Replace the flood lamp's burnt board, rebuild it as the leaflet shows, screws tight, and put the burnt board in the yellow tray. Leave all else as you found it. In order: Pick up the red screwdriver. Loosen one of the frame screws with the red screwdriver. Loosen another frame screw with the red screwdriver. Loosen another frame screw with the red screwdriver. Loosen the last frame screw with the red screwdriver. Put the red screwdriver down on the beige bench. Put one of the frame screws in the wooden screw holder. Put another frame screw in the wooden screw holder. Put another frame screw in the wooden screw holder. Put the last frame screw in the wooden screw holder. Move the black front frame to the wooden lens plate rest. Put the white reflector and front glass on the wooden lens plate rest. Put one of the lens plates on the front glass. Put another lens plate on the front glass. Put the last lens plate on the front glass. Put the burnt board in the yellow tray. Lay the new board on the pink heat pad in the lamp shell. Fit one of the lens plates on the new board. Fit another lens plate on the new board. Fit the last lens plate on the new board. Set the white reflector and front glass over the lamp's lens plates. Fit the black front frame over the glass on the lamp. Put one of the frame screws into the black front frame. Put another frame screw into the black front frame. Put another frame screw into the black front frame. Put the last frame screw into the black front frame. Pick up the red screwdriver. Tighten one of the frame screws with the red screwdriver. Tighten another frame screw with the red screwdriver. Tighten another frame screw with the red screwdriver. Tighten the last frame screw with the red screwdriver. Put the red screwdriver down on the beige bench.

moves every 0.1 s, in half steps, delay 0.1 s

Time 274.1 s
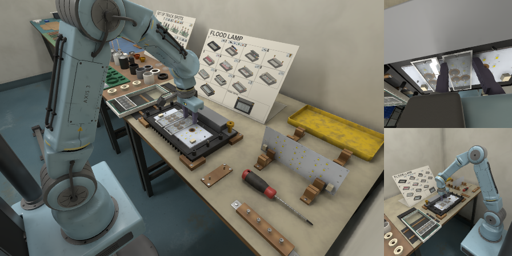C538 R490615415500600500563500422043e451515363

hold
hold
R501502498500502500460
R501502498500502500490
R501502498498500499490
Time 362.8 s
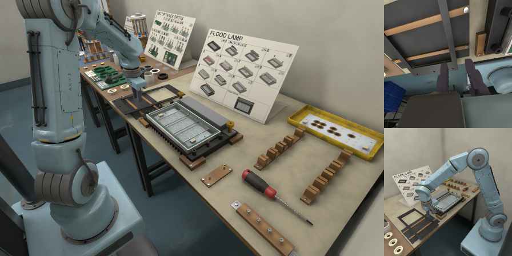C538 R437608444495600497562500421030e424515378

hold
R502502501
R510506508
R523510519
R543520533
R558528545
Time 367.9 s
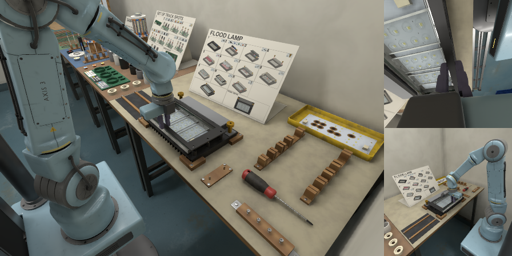C538 R473610396500600500421500438013e427507352

R500512500
R500510500
R500508500
hold
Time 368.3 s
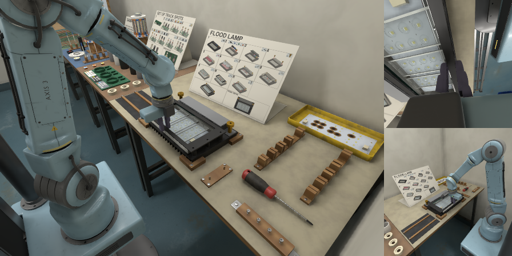C538 R473612396502600500421501438013e427508354

R500506500
hold
hold
R499502502
R499500504
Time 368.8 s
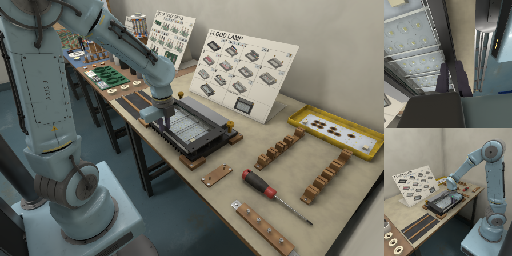C538 R473612396502600500421501438013e428508354

R497498503500498500500
hold
R497500503502502501500
R498500506502504501500
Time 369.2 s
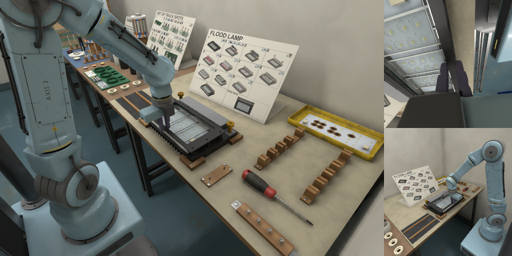C538 R473612396501600499421501438013e427508354

R499500504500502500500
R500500504500498500500
hold
R499502502502500501500
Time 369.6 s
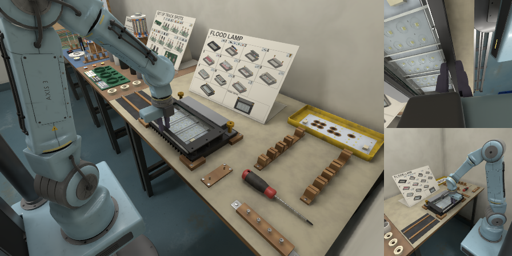C538 R473612396501600499421501439013e427508354

R499504502
hold
hold
R502502501
R503500497
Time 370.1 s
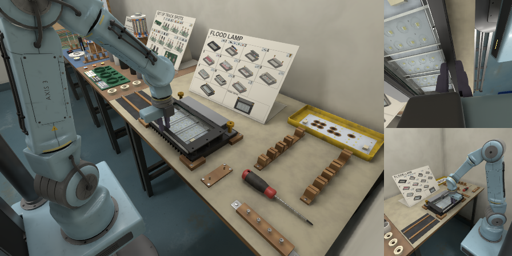C538 R473612396502600500421501438013e427508354

R504498495500498500500
R503500497500498500500
R503500497500502500500
R503498497500506500500
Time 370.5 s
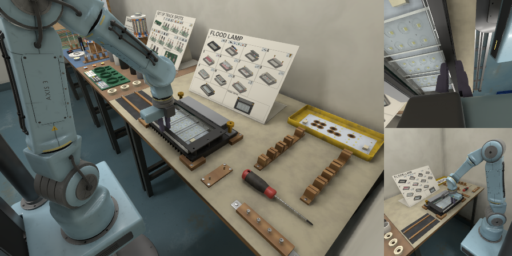C538 R473612396501600500422501437013e428508354

R501498496498504499500
R501500498498500499500
hold
R501502498
R501502498
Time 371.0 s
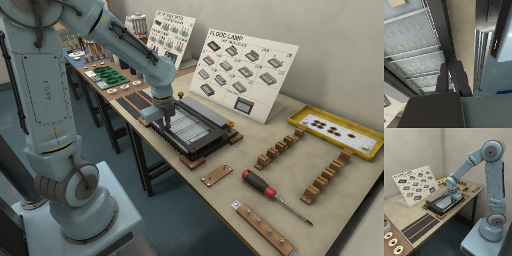C538 R473612396501600500422500438013e428508355

R501502498
R501502498
R501502498501502498500
hold
hold
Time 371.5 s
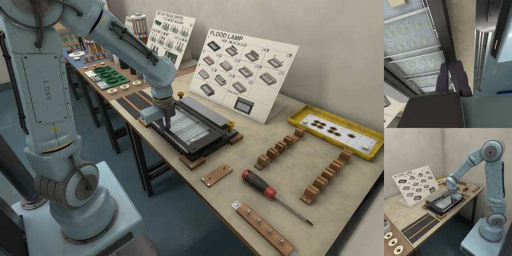C538 R473612396501600500422501438013e428508355

R501504498498502499511
hold
hold
hold
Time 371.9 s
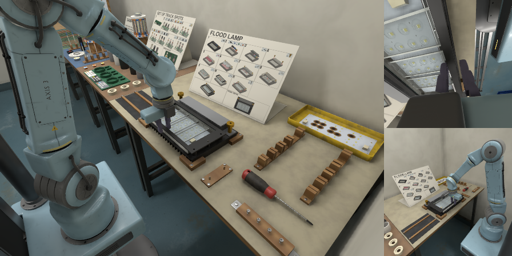C538 R473612396501600500421501438025e428508355

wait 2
R502496501
R504488501
R507478498
R510472491500498500500
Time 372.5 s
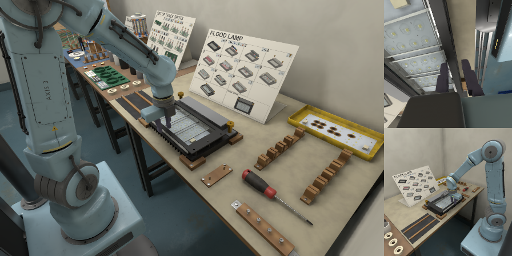C538 R474611396501600500421501439024e428508354

R524476470
R538482450500496500492
R553488430499494502500
R565494417499492502500
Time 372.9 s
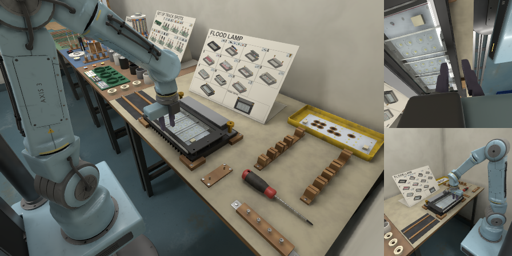C538 R479606390501600500422501437024e427507349

R569498410500492500500
R570500408500492500500
R568504408498492499500
R571506407498494499500
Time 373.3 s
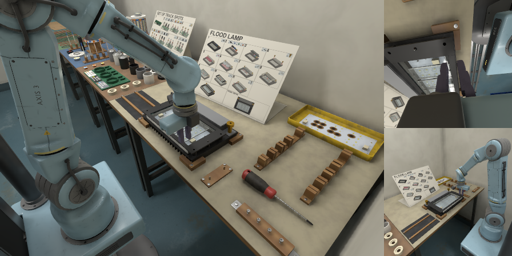C538 R493605371500600500426500432016e431507348

R567506410500494500500
R569508410500492500500e556518521
R570510408500492500500
R569512410498492499500
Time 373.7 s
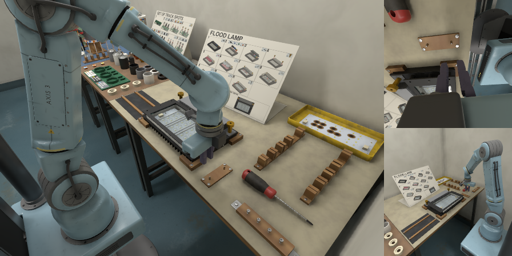C538 R509607351500600500430500428016e442510351

R570516408498492499500
R565518415500492500500
R555522426500494500500
R545524442500496500500
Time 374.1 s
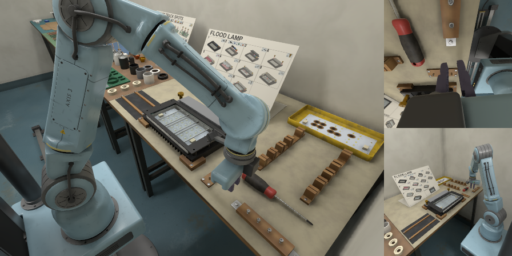C538 R524610331500600500435500424016e458516351

R527522467500496500500
R512520485
R504512495
hold
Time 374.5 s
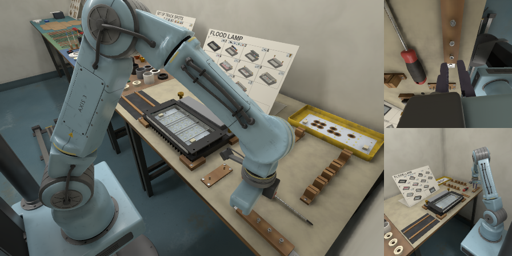C538 R531615323500600501437500422016e468520349

hold
hold
R498512499
R497524497
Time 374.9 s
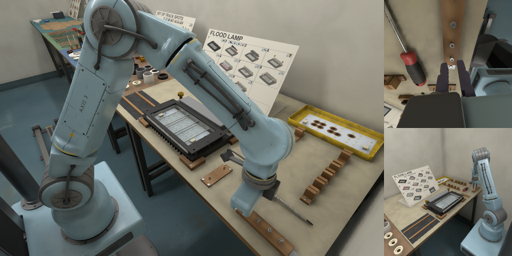C538 R531615322500600500437500423016e468521349

R497524497
R497518497
hold
hold
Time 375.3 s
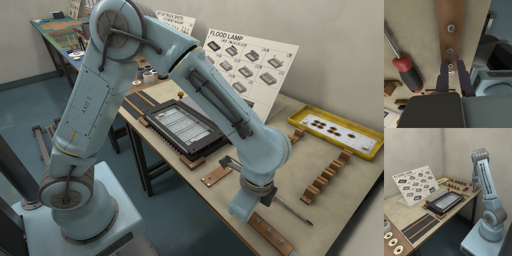C538 R530620322500600500437500423016e470522349

R500500500
R500500500498500499484
hold
R500500500500500500500
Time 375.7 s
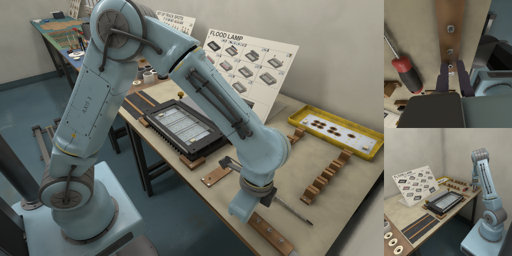C538 R530620322500600500437500423012e470522349

hold
hold
hold
hold
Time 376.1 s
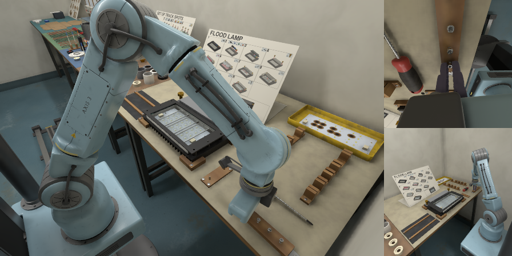C538 R530620322500600500437500423008e470522349

hold
R500488500
R499474502
R495466507
R490464516
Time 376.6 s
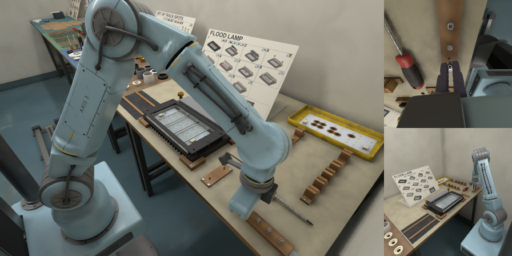C538 R530617322500600500437500423008e469521349

R474466535
R458470557
R443474575
R435476585
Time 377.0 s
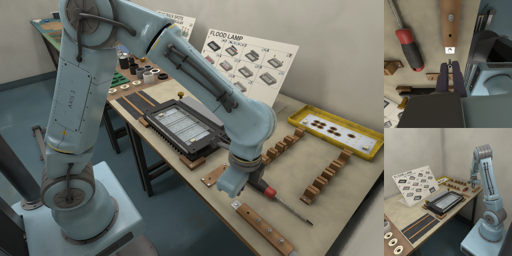C538 R523609331500600500437500423008e459516351

R430478592
R431482594
R431484594
R431486594
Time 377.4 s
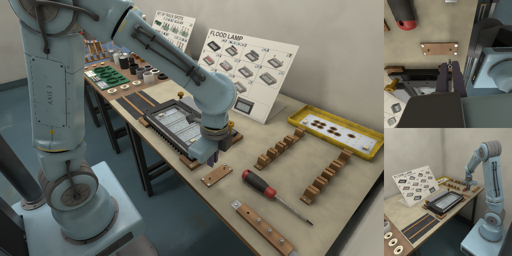C538 R508605351500600499437500423008e442510351

R432488592
R432488592502500501500
R429490593
R429490593
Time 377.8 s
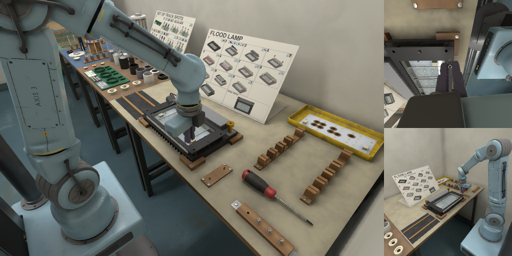C538 R493602371500600500437500423008e430507347

R429492595
R429492593
R432494592
R431496594
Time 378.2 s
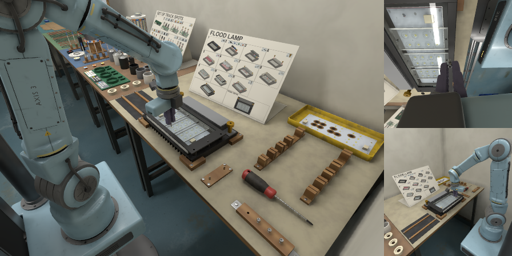C538 R477600392500600500437500423008e426506346

R429498595
R431500594
R433502590
R437506584
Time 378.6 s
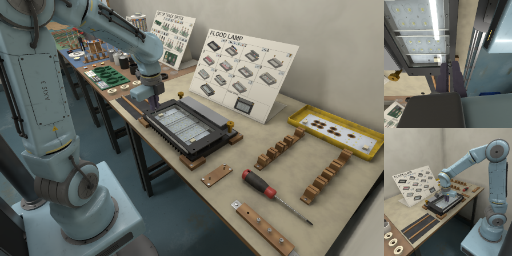C538 R461600412500600499437500423008e424507352

R450510567
R469514544
R485520524
R494522511
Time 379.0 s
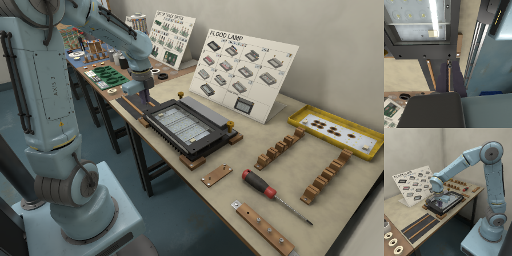C538 R452602425500600500437500423008e424509361

R499514502
R501504498
hold
hold
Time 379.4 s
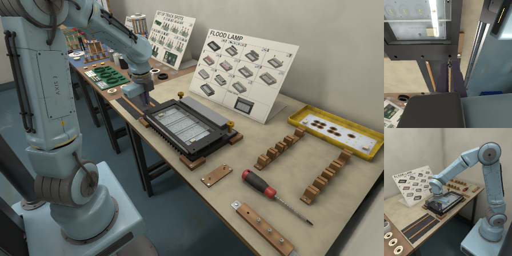C538 R451605425500600500437500423008e424510363

R501508498
R501514496
R503516497
R503514499
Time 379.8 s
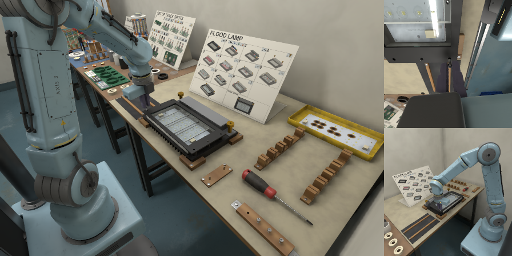C538 R452607425500600500437500423008e424510364

R500512500
R500508500
hold
R500510500
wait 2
R498504499
R498500499
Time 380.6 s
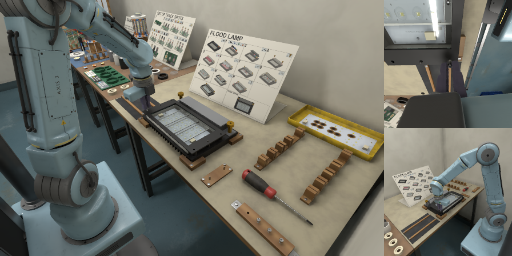C538 R452608425500600500437500423008e424510365

hold
R499500497
hold
hold
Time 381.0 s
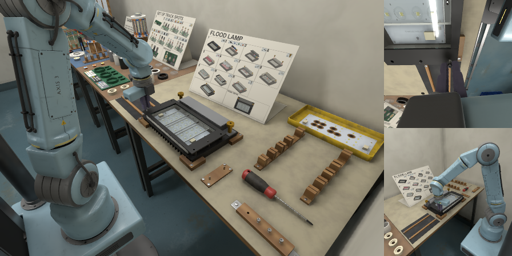C538 R452608425500600500437500423008e424510365

R500502500
R500504500
R500506500
R500508500
R500510500
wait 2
R500504500
R500500500
R501500503
hold
R501500503
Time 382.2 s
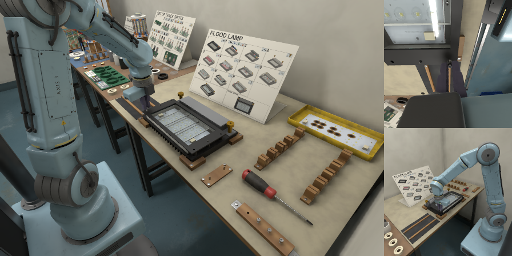C538 R452608425500600500437500423008e424510365

hold
R500502500
R500504500
R500506500
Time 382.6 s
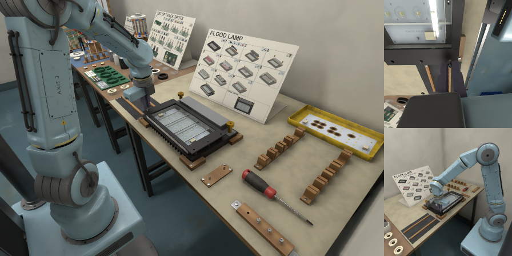C538 R452608425500600500437500423008e424510365

R500506500
hold
hold
hold
R500506500
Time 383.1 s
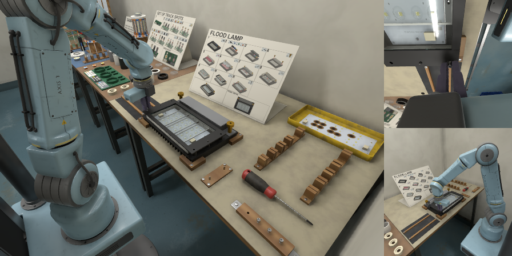C538 R452609425500600500437500423008e425510366

R500510500
R500508500
R500502500501500498510
R502500501501500498507
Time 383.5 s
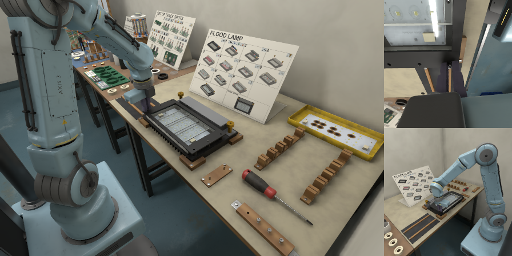C538 R452611425500600500437500423008e425511366

R502500501500500500500
R500500500
hold
hold
hold
